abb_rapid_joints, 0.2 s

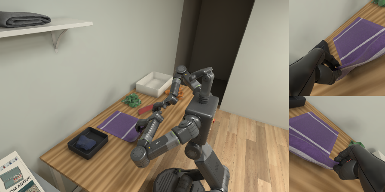R joints 115 33 -127 140 40 -77 120, 380 -111 155, 13 0 -99, 99 0 13, 0, tips 16 49 121, 22 59 127, 5 47 122, -13 49 122, -28 51 109. L joints 55 48 -64 142 28 -99 75, 378 149 155, 12 0 -99, -99 0 -12, 0, tips 17 -45 122, 21 -62 126, 3 -58 125, -13 -53 121, -28 -55 109. Torso joints 308. Base. Camera -97 1042 1052, 40 -77 -50, -87 -49 5
T_ROB_R: MoveAbsJ [114.6,32.7,-126.8,139.6,40.0,-76.6,119.6], vmax, fine, tool0;
T_ROB_R: g_MoveTo 0.0;
T_ROB_R: Set_thumb [15.6,49.3,121.0];
T_ROB_R: Set_index [22.3,59.2,126.6];
T_ROB_R: Set_middle [5.0,47.3,121.6];
T_ROB_R: Set_ring [-12.6,49.3,121.8];
T_ROB_R: Set_little [-28.0,51.4,109.4];
T_ROB_L: MoveAbsJ [55.1,47.9,-64.2,141.9,28.3,-99.0,75.4], vmax, fine, tool0;
T_ROB_L: g_MoveTo 0.0;
T_ROB_L: Set_thumb [16.8,-45.5,122.2];
T_ROB_L: Set_index [20.7,-61.6,126.4];
T_ROB_L: Set_middle [2.9,-58.4,125.1];
T_ROB_L: Set_ring [-12.9,-52.7,121.2];
T_ROB_L: Set_little [-28.0,-54.5,109.4];
Set_torso [307.8];
Set_base [0.0,0.0,0.0];

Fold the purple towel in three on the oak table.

T_ROB_R: MoveAbsJ [116.4,34.0,-124.9,138.8,50.2,-72.4,114.7], vmax, fine, tool0;
T_ROB_R: Set_thumb [20.9,79.8,100.9];
T_ROB_R: Set_index [19.1,30.8,113.3];
T_ROB_R: Set_middle [5.1,44.5,119.9];
T_ROB_R: Set_ring [-12.6,49.2,121.8];
T_ROB_R: Set_little [-27.9,51.4,109.4];
T_ROB_L: MoveAbsJ [56.5,46.5,-61.7,141.2,37.6,-103.1,75.6], vmax, fine, tool0;
T_ROB_L: g_MoveTo 0.1;
T_ROB_L: Set_thumb [20.9,-80.3,100.0];
T_ROB_L: Set_index [19.7,-34.4,114.3];
T_ROB_L: Set_middle [4.4,-47.1,119.7];
T_ROB_L: Set_ring [-12.9,-53.1,121.2];
Set_base [0.0,0.3,0.0];
